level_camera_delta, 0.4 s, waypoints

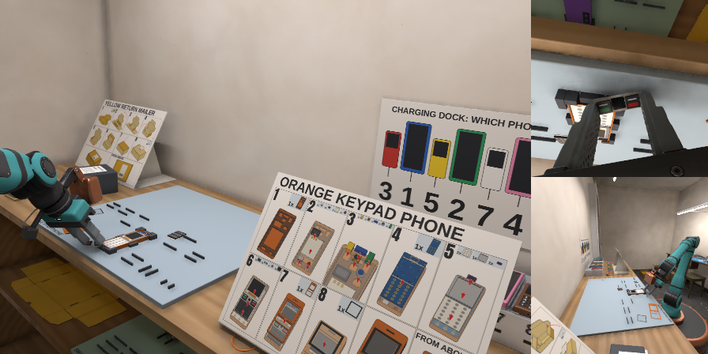R -400 461 959, 36 83 42, -90 21 38, 40. Base. Camera 496, 1 28 96, 100 -5 0

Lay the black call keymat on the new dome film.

R500501500500500500497 B500500500
